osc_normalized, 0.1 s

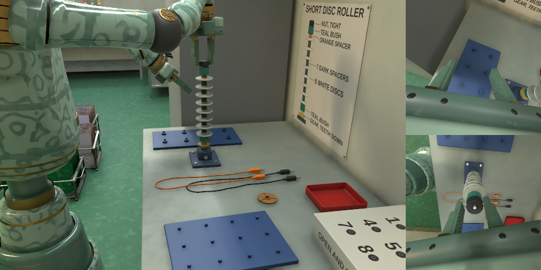R 517 46 325, 1 -1 -100, 99 17 1, 35. L 514 256 195, 72 2 -69, 3 -100 1, 63. Base. Camera 211 -945 501, 27 89 -37, 96 -29 0

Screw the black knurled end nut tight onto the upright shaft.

[0.000, 0.000, 0.000, 0.000, 0.000, 0.000, 0.58, 0.000, 0.000, 0.000, 0.000, 0.000, 0.000, -0.14, 0.000, 0.000, 0.000]
